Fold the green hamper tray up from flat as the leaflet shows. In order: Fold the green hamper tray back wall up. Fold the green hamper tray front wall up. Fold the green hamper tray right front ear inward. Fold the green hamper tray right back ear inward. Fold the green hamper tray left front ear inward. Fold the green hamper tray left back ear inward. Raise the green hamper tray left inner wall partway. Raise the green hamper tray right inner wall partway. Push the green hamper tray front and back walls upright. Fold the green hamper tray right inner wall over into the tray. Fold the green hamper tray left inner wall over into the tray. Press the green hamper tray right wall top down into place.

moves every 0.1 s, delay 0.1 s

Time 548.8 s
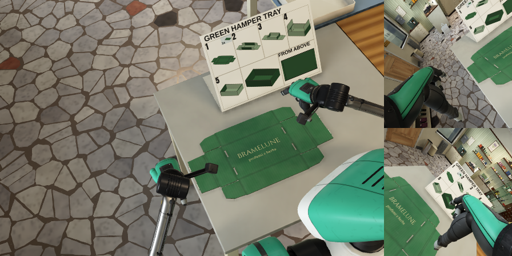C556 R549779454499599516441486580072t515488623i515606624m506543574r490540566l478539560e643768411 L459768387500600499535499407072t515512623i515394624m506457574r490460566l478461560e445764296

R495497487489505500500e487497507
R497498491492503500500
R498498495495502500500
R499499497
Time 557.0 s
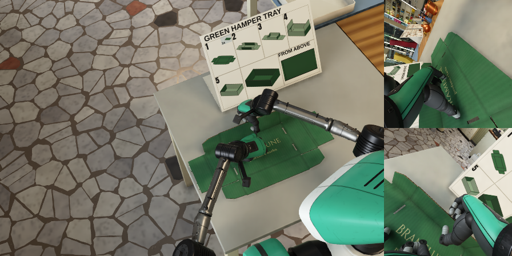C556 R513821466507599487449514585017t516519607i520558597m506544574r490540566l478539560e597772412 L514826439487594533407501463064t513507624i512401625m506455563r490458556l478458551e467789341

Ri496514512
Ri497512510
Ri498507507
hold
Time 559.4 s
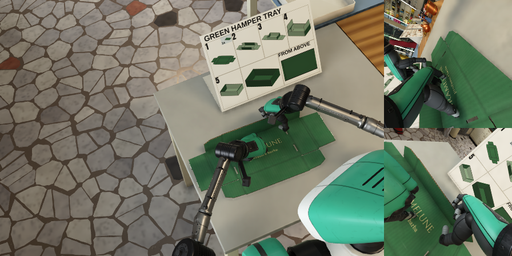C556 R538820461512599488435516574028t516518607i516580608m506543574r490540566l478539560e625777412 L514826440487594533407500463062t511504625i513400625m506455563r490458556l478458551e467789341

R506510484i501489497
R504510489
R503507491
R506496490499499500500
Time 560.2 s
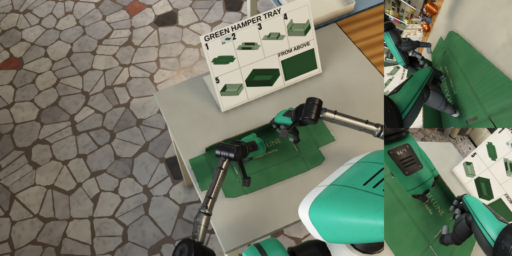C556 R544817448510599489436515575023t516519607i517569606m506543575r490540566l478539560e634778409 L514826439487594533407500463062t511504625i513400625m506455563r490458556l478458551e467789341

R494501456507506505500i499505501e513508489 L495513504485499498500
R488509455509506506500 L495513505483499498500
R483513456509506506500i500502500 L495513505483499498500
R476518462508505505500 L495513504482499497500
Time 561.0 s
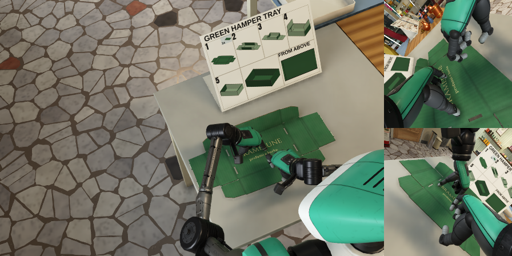C556 R532823416495600508447491584026t516519607i516575608m506543575r490540566l478539560e632791400 L514826441499600501407499464061t514503626i516399625m506455563r490458556l478458551e474783355

R493505497
hold
hold
hold
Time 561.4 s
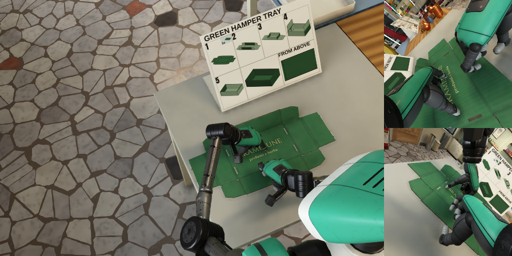C556 R527827413494599511448488584026t516519607i516575608m506543575r490540566l478539560e627793398 L514826441499600501407500464061t514503626i516399625m506455563r490458556l478458551e474784355

hold
R500502503
R500502504
hold
R499501502
hold
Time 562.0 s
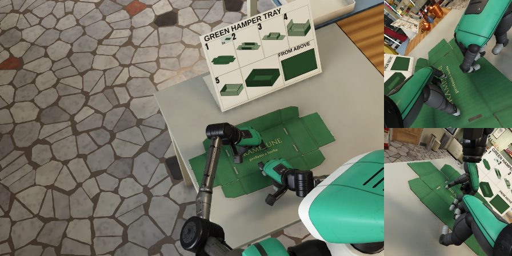C556 R527827413494599510448488584026t516519607i516575608m506543575r490540566l478539560e628793398 L514826441499600501407500464061t514503626i516399625m506455563r490458556l478458551e474784355

hold
R497511504500502500500 L497514499
R495520507500504500500 L497515499
R495517508 L497516499
R496507508
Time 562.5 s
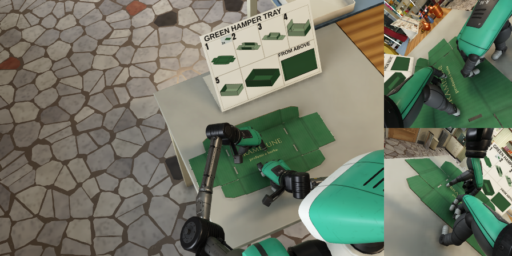C556 R526831415494599511451487586025t516519606i516575608m506543575r490540566l478539560e626795397 L514826441499600501407500463061t514503626i515399625m506455563r490458556l478458551e474784355

R498507510
R498507510
R498507509
R499507508
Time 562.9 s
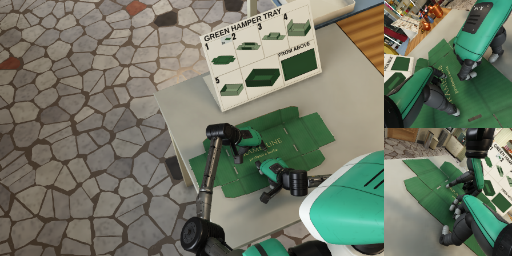C556 R525831417494599510450488586026t516518606i516575608m506543575r490540566l478539560e625794398 L514826441499600501407500463061t513503625i515399625m506455563r490458556l478458551e474784355

R499507508t501500500
hold
hold
Rt501502500
hold
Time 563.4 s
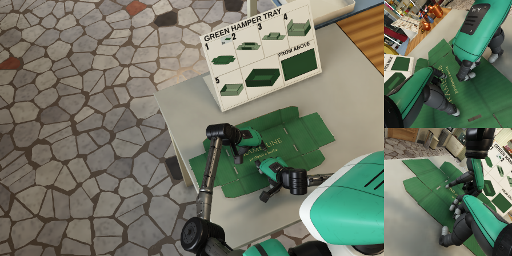C556 R525831417494599510450489586028t516517607i516575608m506543575r490540566l478539560e625794398 L514826441499600501407500463061t513503625i515399625m506455563r490458556l478458551e474784355

R500504505t501503499
R500500504
R499497504t500503499
R499495503t500503499
R501497498t499504499
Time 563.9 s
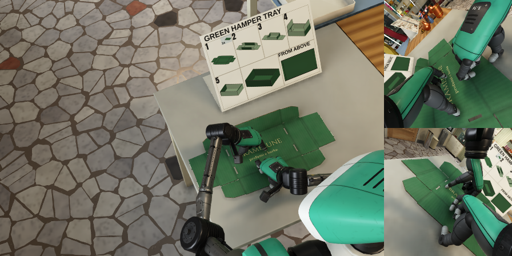C556 R525830417494599510451488586027t517517607i516575608m506543575r490540566l478539560e625794398 L514826441499600501407500463061t514503626i515399625m506455563r490458556l478458551e474784355

R502501493e502499500
R502507493t499502499
R500511499t500499500
R498509505t500498500
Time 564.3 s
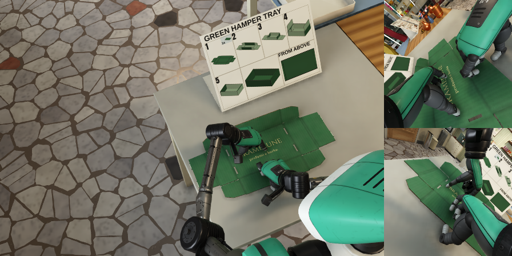C556 R526831415494599511451487586023t516521606i516575608m506543575r490540566l478539560e626794398 L514826441499600501407500463061t514503626i516399625m506455563r490458556l478458551e474784355

R498506510
R497505511t501498501
R498504509
R499503506
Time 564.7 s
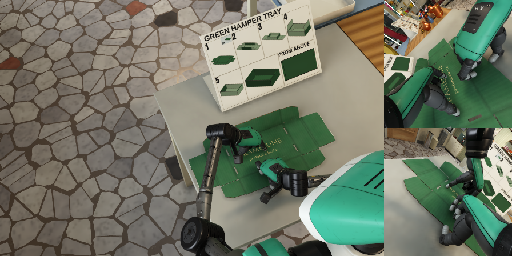C556 R525831417494599510451488586026t516518606i516575608m506543575r490540566l478539560e625794398 L514826441499600501407500463061t513503625i515399625m506455563r490458556l478458551e474784355

R500501505
R499498505
R499496504
R499493504
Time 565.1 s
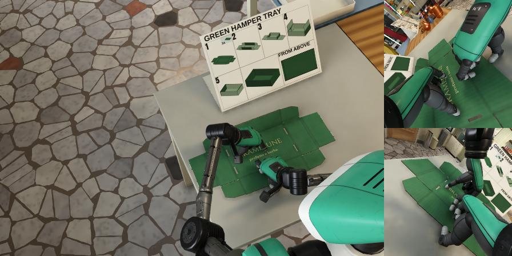C556 R525831417494599511451488586028t517517607i516575608m506543575r490540566l478539560e625794398 L514826441499600501407500463061t514503626i515399625m506455563r490458556l478458551e474784355

R499492504t499502499
R499492505
R498491506t498503499
R498491507t498503498
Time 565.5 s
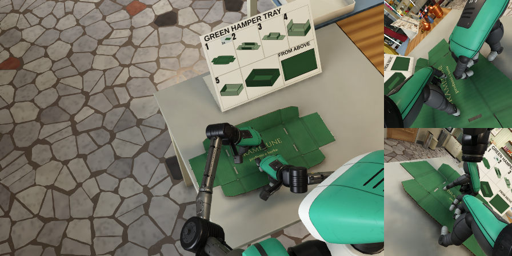C556 R525828418494599511451488586028t518516608i516575608m506543575r490540566l478539560e625793399 L514826441499600501407500463061t514503626i515399625m506455563r490458556l478458551e474784355

R498491507t498504498
R497492508t498505497
R497493509
R498495508t498505496
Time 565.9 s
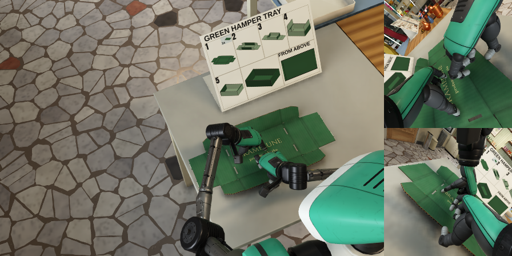C556 R524825419494599511451488586028t517516608i516575608m506543575r490540566l478539560e624793400 L514826441499600501407500463061t513503625i515399625m506455563r490458556l478458551e474784355

Rt498505496
hold
hold
Rt499504497
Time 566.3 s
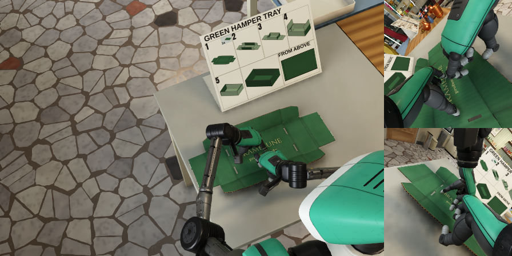C556 R524824419494599511451488586026t517519606i516575608m506543575r490540566l478539560e624792400 L514826441499600501407500463061t513503625i515399625m506455563r490458556l478458551e474784355

hold
R499502503
R501505499t499502498
R507508495500501500500
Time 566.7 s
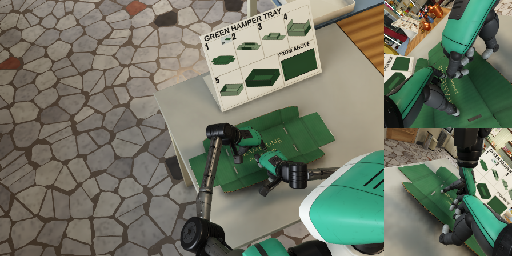C556 R524824419494599511451488586024t517521605i516575608m506543575r490540566l478539560e624792400 L514826441499600501407500463061t513503625i515399625m506455563r490458556l478458551e474784355

R515509493t499500499e516500496
R525513498501502501500e527498494
R533519507503504501500t499498501e535497492
R534517517503504501500t500497502e535494492
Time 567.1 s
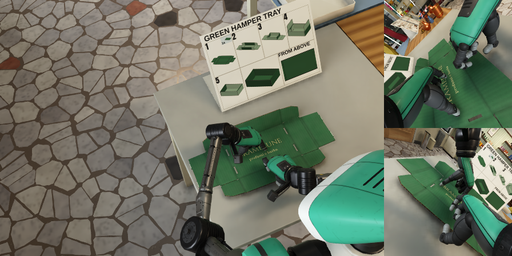C556 R532829418493599513453485587022t516522604i516575608m506543575r490540566l478539560e630793398 L514826441499600501407500463061t513503626i515399625m506455563r490458556l478458551e474783355

R530508526503504502500e530490496
R525497528502503501500t501498501
R520490525502503500500t499499501
R510481523
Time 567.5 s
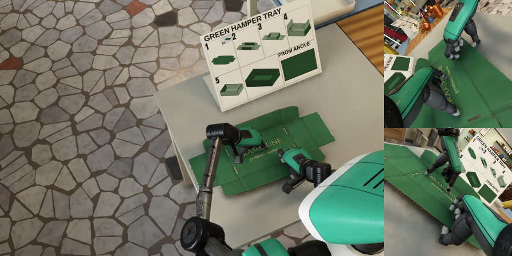C556 R544830427492598517458481589026t517518607i516575608m506543575r490540566l478539560e643789397 L514826441499600501407500463061t513503625i515399625m506455563r490458556l478458551e474784355

R501478521t498500500
R495479524
R491482528t497502498 L496515498
R490489530500500501500
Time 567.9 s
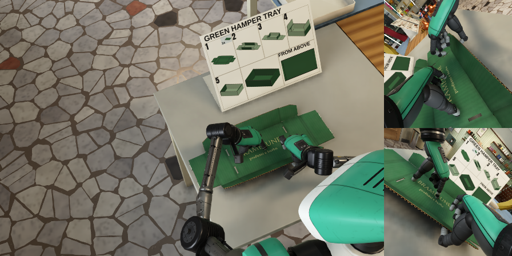C556 R544822436492598519459480589029t518516608i516575608m506543575r490540566l478539560e644786399 L514826441499600501407499463061t513503626i513399625m506455563r490458556l478458551e474784355

R490497531t497504497e489495510
R492504527500500500500e490496508
R494508523t498504498
R495508517
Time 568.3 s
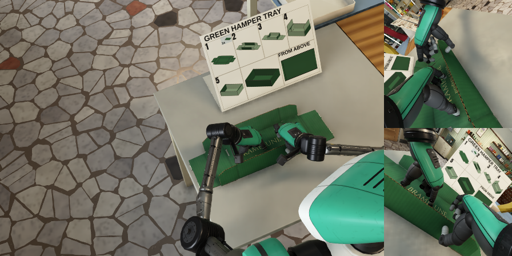C556 R541821446492598519459480589027t517518606i516575608m506543575r490540566l478539560e640784403 L514826441499600501407499463061t513502626i513399625m506455563r490458556l478458551e474784355

R496507512
R499496505499499500500t499502499
R504482499498498499500
R510475491495494497500 L497513498
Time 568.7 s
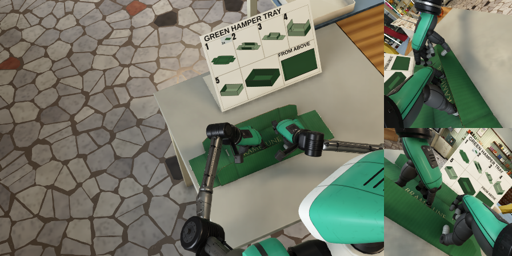C556 R541819448492598518458481589024t516520605i516575608m506543575r490540566l478539560e639783404 L514826441499600501407499463061t513502626i513399625m506455563r490458556l478458551e474784355

R516476485492490496500t500499500i500502500 L497511498
R524479481490486494500t499495503i499504502 L497510498
R530481480490484494500t501496501i500501500
R534484480490484494500t500492507i499505506e535472494
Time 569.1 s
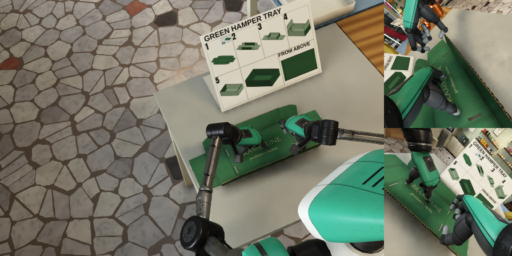C556 R551810441498600505442494581029t515517607i516578609m506543575r490540566l478539560e650775404 L514826441499600500407499463060t514502626i514399625m506455563r490458556l478458551e474783355

R537486481491484493500t500492510i499505508
R539489480492483493500t499495506i499505506
R540493478492483493500t500495508i500508511
R540500476493483494500t500493509i500504509
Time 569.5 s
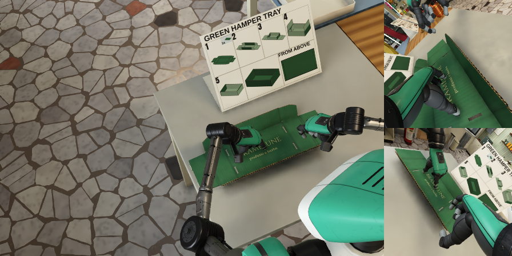C556 R566805434506600496427507568039t515510615i515584617m506543575r490540566l478539560e661766401 L514826441499600500407499463060t514502626i514399625m506455563r490458556l478458551e474784355

R539507474494482495500t501495507i501503506
R527508480496486497500i500501501
R511504491t502499501i500502501
hold
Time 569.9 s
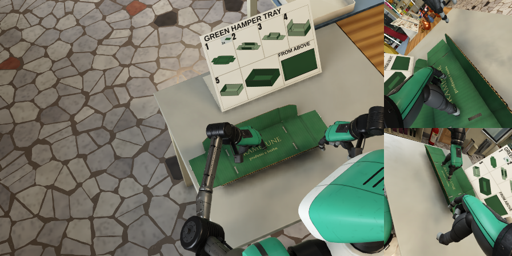C556 R580807425513599493415515550047t516504624i515590625m506543575r490540566l478539560e674755391 L514826441499600500407499463060t513502626i513399625m506455563r490458556l478458551e474784355

R499501501499500499500t499499500
hold
hold
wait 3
R499500500
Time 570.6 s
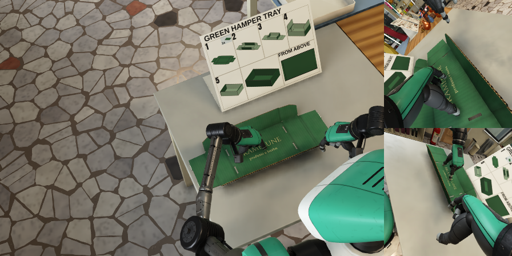C556 R580807425514599492415516550049t516503624i515591626m506543575r490540566l478539560e674755391 L514826441499600500407499463060t514502626i514399625m506455563r490458556l478458551e474784355

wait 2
R502500505500498500500
R504504509501497501500
R504523507503503505500
R501540503505508508500
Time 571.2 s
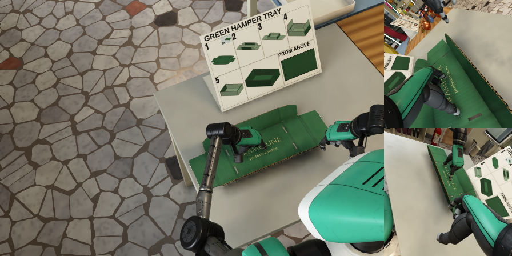C556 R581807426514599493414515548049t516503624i515591626m506543575r490540566l478539560e675754391 L514826441499600500407499463060t514502626i514399625m506455563r490458556l478458551e474784355

R494535510504506506500
R488520523502503503500
R487509531
R488503532
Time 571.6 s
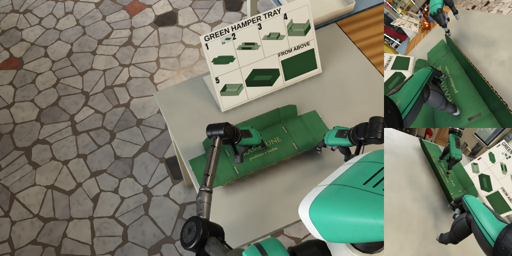C556 R578821433505600496417506555049t516503624i515590626m506543575r490540566l478539560e673761391 L514826441499600500407499463060t514502626i514399625m506455563r490458556l478458551e474784355

R485500528i500501499
R480500522501502500500e480513517
R473500514501504500500
R470500507500505500500
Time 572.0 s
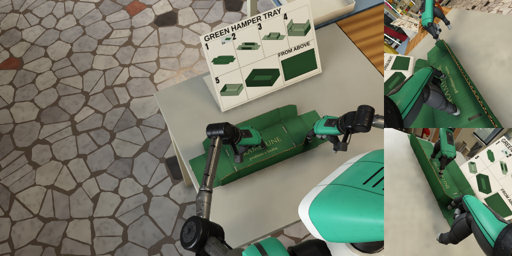C556 R570821443505600497418506557048t515503624i515589625m506543575r490540566l478539560e664767398 L514826441499600500407499463060t514502626i514399625m506455563r490458556l478458551e474784355

R470500499500505500500i500502500
R471501493500505500500i500502500
R464503488500505500500
R459505486500506500500i500501500
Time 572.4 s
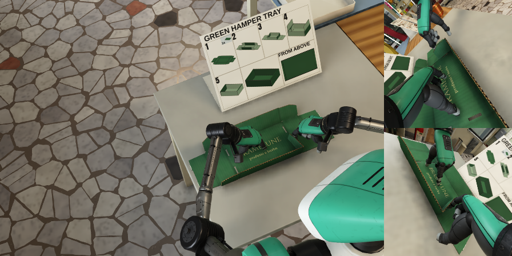C556 R560821442504600496422506562049t515503624i515591625m506543575r490540566l478539560e657772401 L514826441499600500407499463060t514502626i514399625m506455563r490458556l478458551e474784355

R470504488500506500500
R487502491500505500500i500501500
hold
R500500499
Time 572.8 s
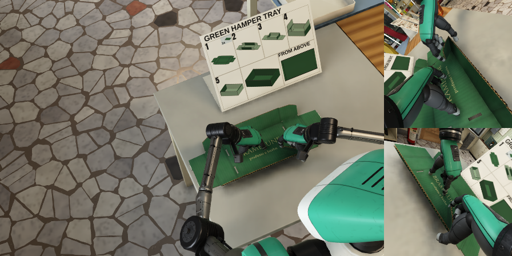C556 R548822436504600496428506569050t515503624i515592625m506543575r490540566l478539560e647778404 L514826441499600500407499463060t514502626i514399625m506455563r490458556l478458551e474784355

Ri500499500
Rt500503497
Rt500508491
Rt500512483
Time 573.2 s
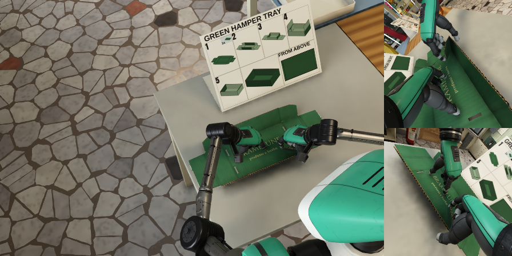C556 R548822436504600496428505569048t515504623i515592625m506543575r490540566l478539560e647778404 L514826441499600500407499463060t514502626i514399625m506455563r490458556l478458551e474784355

Rt500510486
Rt501510491
Rt500503500i500497501
Rt500506501i502480500m500501498r500500499l501500499
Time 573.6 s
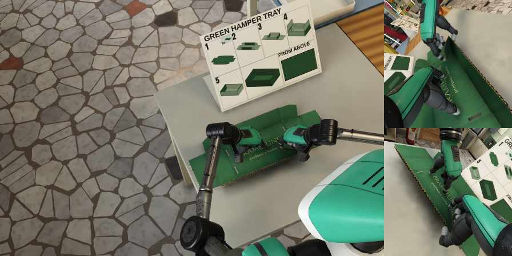C556 R548822436504600496428505569035t516518607i515592625m506543575r490540566l478539560e647778404 L514826441499600500407499463060t514502626i514399625m506455563r490458556l478458551e474784355

Rt501515499i503464496m500500497r500500497l501500497
Rt501522494i504458489m500500497
Rt502519494i503474492m500500497r500500497l501500497
R499498501t500503499i501500500m500500499r500500499l501500500
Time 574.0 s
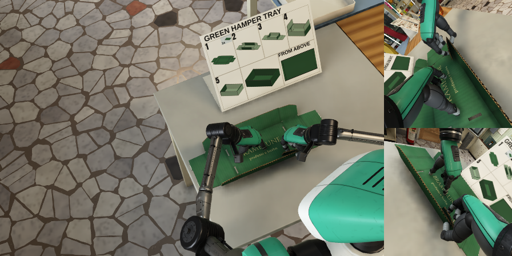C556 R548822436504600496428505569006t517530607i517558622m506543572r490540563l479539557e647778404 L514826441499600500407499463060t514502626i514399625m506455563r490458556l478458551e474784355

R500494500t499490503i499513504m500500502r500500502l500500502
R501486501t500491503i499512504m500500502r500500502l500500502
R503475504500500499500t501492504i499510503
R506468509500498499500t502496504i500505501
